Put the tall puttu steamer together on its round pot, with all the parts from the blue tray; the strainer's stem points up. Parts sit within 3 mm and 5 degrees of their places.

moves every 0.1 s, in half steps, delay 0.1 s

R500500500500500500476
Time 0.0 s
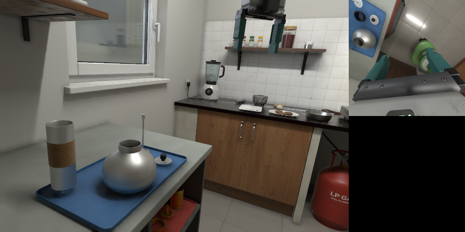C514 R554490397499600501598501521094e628451356

R489498502502498500500
R472498507504496501500
R451514514504494503500
R431538520506492503500e462514542
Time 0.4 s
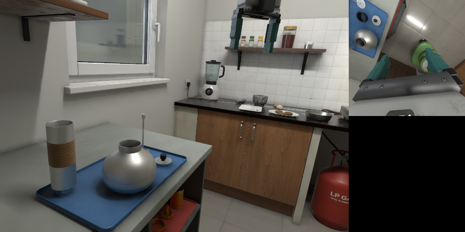C514 R550490398498600502597501523085e626451357

R419556524510490504500e455520547
R415566524510488504500e453528549
R415572524510488504500e453538549
R417574524511490506500e447542548
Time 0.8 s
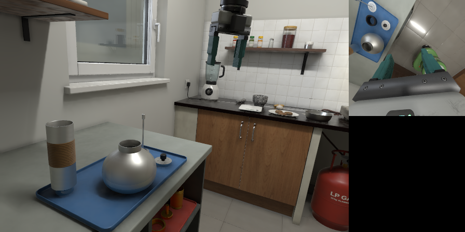C514 R533503403496600507595502530070e617456367

R419574522511490506500e448544544
R419574522510488504500e446544541
R419576522510488504500e442546539
R421578523511488506500e441548534
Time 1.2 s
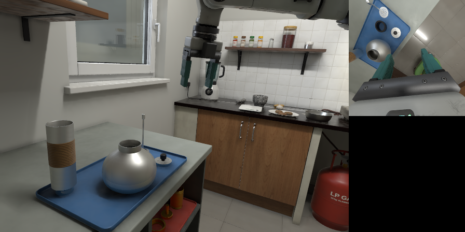C514 R516518408492599514592502538070e605465377

R423580523511488506500
R423580523511488506500
R423580523510488504500
R425580521510490504500
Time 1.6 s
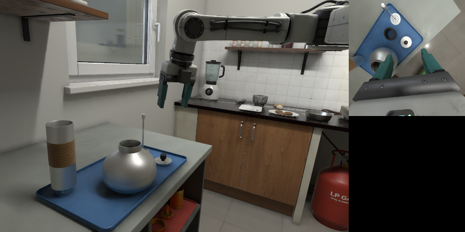C514 R499535413487597520589502546070e593475384

R427582522511490504500
R427584522511488506500e439552512
R429586520509488506500
R436584519509490506500
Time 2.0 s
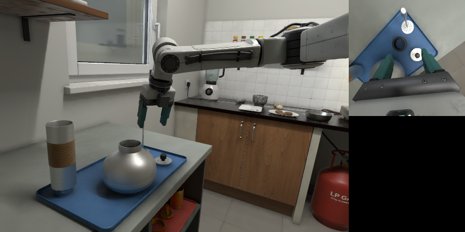C514 R484553417483595525584501553070e580487387

R451576516510490504500
R468562511508492503500
R483540505506496503500
hold
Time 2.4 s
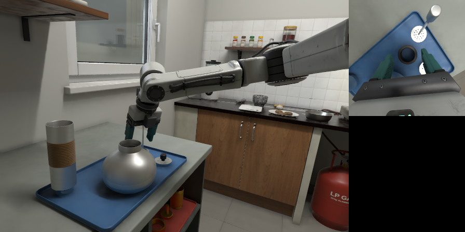C514 R474568420479594528581500559070e570498387

hold
hold
hold
hold
R500520500
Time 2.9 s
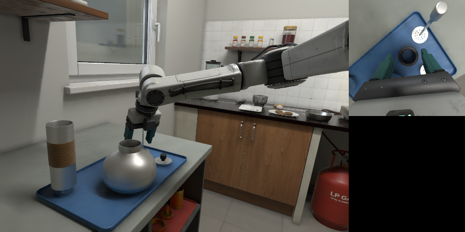C514 R474569420479593529581500559070e570499387

R500540500500500500494
R500546500
R500540500
R502524500
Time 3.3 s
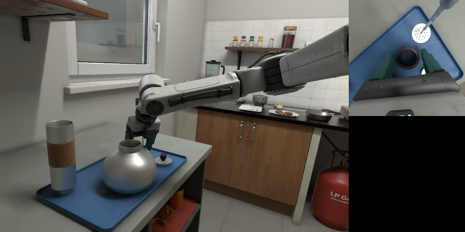C514 R474576420479593529581500559070e569503387

hold
hold
R498498500500500500485
hold
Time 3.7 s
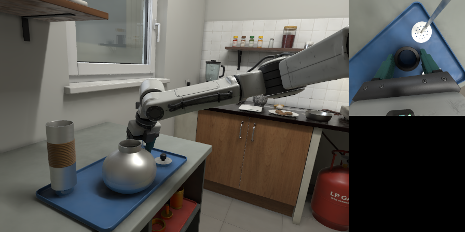C514 R474578420479593529581500559060e569505386

hold
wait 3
R500478498500498500500
R501454496
R502428490500496500500e513452508
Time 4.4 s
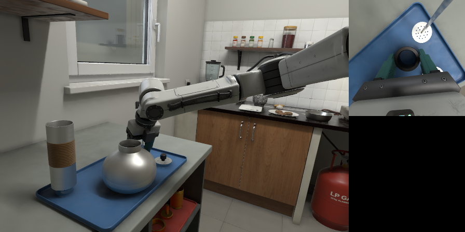C514 R474577420479593529581500559058e569504386

R501414480500492500500e515442509
R500408465498492500500e515440507
R500412451498492500500
R499416439500492500500
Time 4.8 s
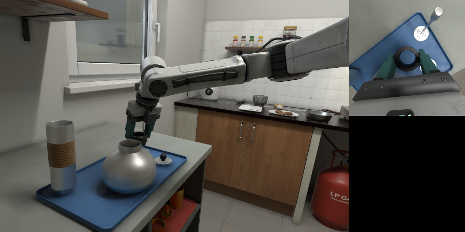C514 R474560416477593528578500563058e572493388

R500424431500492500500
R500436421500492498500
R501448413498492498500
R501472413498492500500
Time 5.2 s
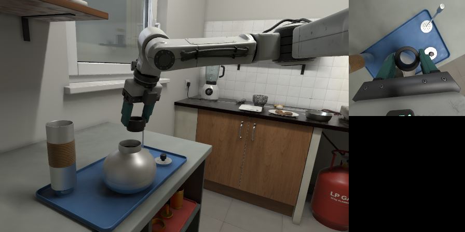C514 R474544402476593527574500567058e574484388

R500496421500492500500e494492501
R499520445500494500500
R499530469500496500500
R500524488
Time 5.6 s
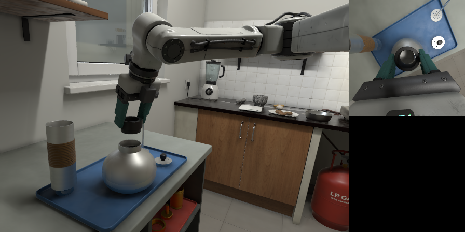C514 R474542386475593526570499571058e573482388

hold
R500500500
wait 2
R500506500
R500514500
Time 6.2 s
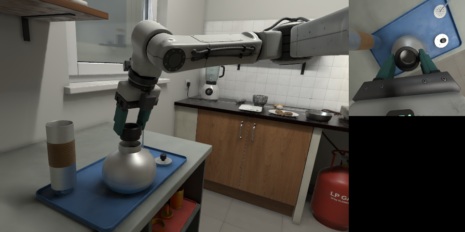C514 R474545384474593525570500572058e573485388

R498520500
R500522500
R500524500
R500524500
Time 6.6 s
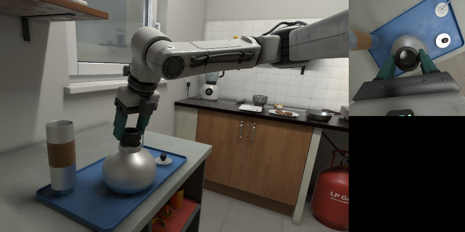C514 R474549384474593525570500572058e572487388

hold
R500504500
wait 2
R500502498500500500515
hold
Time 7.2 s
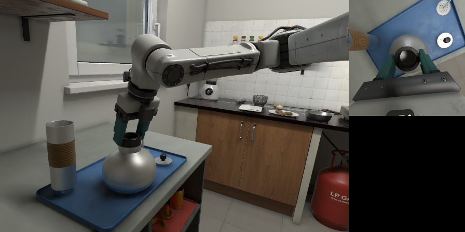C514 R474552384474593525570500572058e572489388

hold
hold
hold
hold
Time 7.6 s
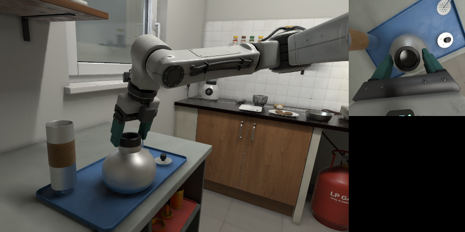C514 R474552384474593525570500572073e572489388

R502488502
R501468506498502500500
R502452525496504497460
R503446553496508497460
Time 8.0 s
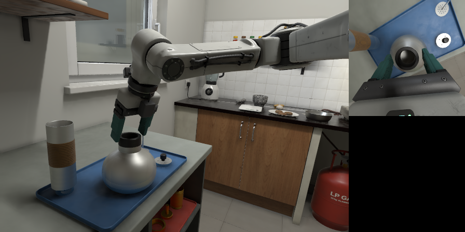C514 R474548385475594525570500571073e573488388

R503448578494510497460
R503458590495512495500
R502468596495512495462e488476500
R501476600497510495500e488478500
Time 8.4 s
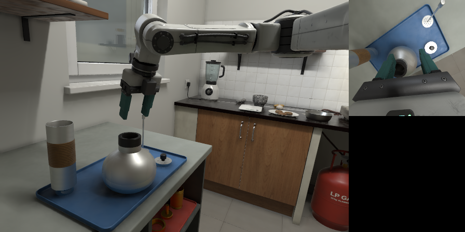C514 R474538402480595523576501565056e573481388

R502482602496510497500e480486500
R502488602494512497500e471494501
R503498600495512495500
R502510596497512495500
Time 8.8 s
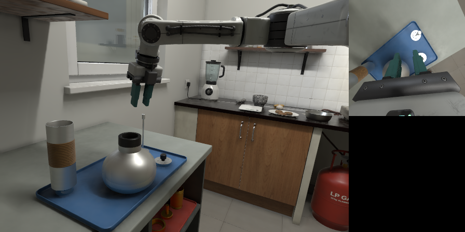C514 R475535423484597520581501559031e568478388

R503522578497510495500
R504530549498508498500
R502528525
R500516510500502500500
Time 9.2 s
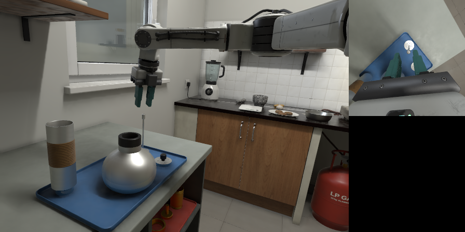C514 R475540437488597519584500554031e560481388

R500504502
hold
hold
R500516500
R500534500502500498484e500512500
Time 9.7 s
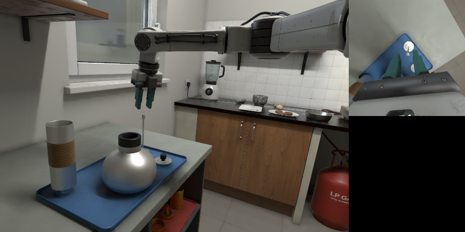C514 R475541438488598518585501553031e559482388

R500540500e496514501
R500532500500500500500
R502520500
hold
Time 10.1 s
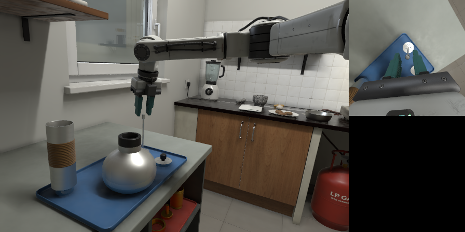C514 R475548438488597519585500553027e559485388

R500500500
R500500500500500500485
hold
hold
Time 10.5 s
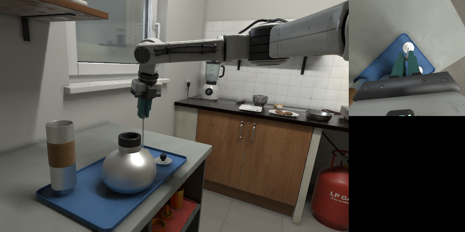C514 R475550438488597519585500553011e559486388

hold
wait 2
R499478496
R494454489500498500500
R483434471
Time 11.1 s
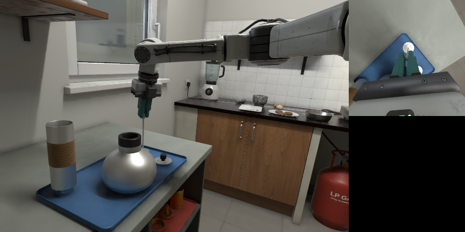C514 R475548438488597519585500553010e559485388

R472426450500496500500e492454499
R462424437e489450496
R461428430500496500500e485456495
R458432428500494500500e477458494
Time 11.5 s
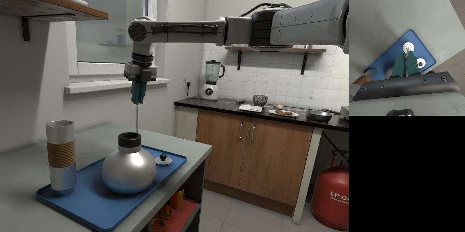C514 R470533429488597519583500555010e558477388

R456434425
R457436423500496500500
R457440423500496500500
R455442423498494500500e464460486
